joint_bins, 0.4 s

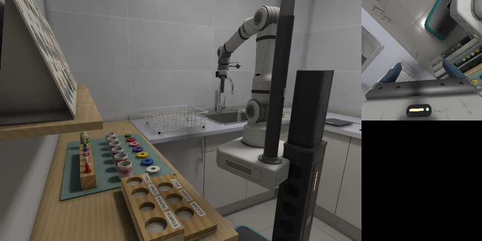R joints 22 -3 117 0 66 -60, 402 -140 304, 1 0 -100, -61 79 0, 110. Torso joints 520. Base. Camera -427 928 435, 73 -64 -24, -66 -75 0

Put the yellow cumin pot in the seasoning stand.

125 128 128 127 128 131 255 128 177 132 183
